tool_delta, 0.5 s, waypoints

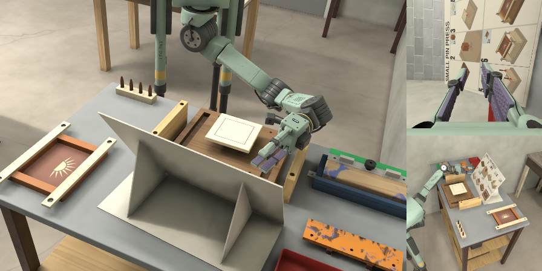R 186 641 734, -66 6 -75, -1 100 9, 30. Base. Camera 792, 4 62 78, 100 -6 0

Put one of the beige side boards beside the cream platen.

R489510464471458458509 B500500500
